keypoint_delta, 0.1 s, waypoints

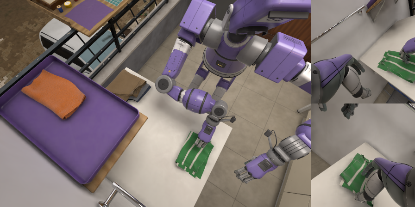R 252 890 175, -1 100 -2, -48 -3 -87, 56, tips 15 11 124, 21 82 125, 4 83 125, -12 83 122. L 379 777 23, -11 99 -8, 80 14 58, 53, tips 15 -13 124, 21 -80 125, 4 -80 126, -13 -81 121. Base. Camera 1739, -1 92 40, 100 1 0

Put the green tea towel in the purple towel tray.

R500515499501499507499501497t500500500i500500500m500500501r500501500 L500500500496500497504501503t500500500m500500500r500501500 B500500500
